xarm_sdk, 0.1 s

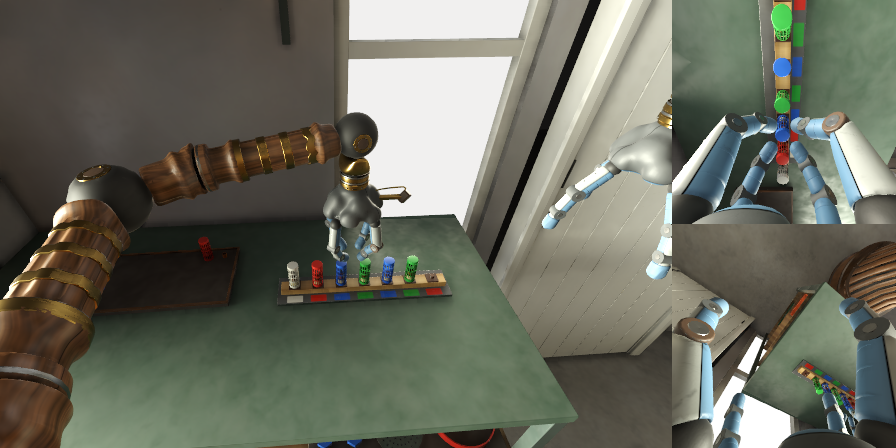R 628 -441 312, 0 0 -100, 0 100 0, 195, tips 0 -110 179, 109 0 179, 0 109 179, -109 0 179. L 701 28 147, 1 0 -100, -58 -82 0, 35, tips 0 27 179, 27 0 179, 0 -28 179, -27 0 179. Base. Camera 124 6 663, 79 8 -61, 10 -99 0
right.set_servo_cartesian([627.7, -440.8, 311.8, 179.9, -0.2, 180.0])
right.set_gripper_position(850)
right.move_thumb(0.0, -109.6, 178.9)
right.move_index(109.4, 0.0, 179.0)
right.move_middle(0.0, 109.4, 179.0)
right.move_ring(-109.4, 0.0, 179.0)
left.set_servo_cartesian([701.2, 27.7, 146.9, -179.8, -0.5, -35.2])
left.set_gripper_position(152)
left.move_thumb(0.0, 27.1, 178.6)
left.move_index(27.0, -0.2, 178.7)
left.move_middle(0.0, -27.6, 178.6)
left.move_ring(-26.8, 0.0, 178.6)
base.move(0.0, 0.0, 0.0)

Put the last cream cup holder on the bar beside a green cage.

right.set_servo_cartesian([627.3, -440.9, 311.6, 179.9, -0.2, 180.0])
left.set_servo_cartesian([691.4, 81.1, 144.3, -179.9, 0.1, -35.2])
left.move_thumb(0.0, 27.2, 178.6)
left.move_index(26.9, -0.2, 178.7)
left.move_middle(0.2, -27.4, 178.5)
left.move_ring(-27.2, 0.0, 178.6)
base.move(0.0, -0.1, 0.0)
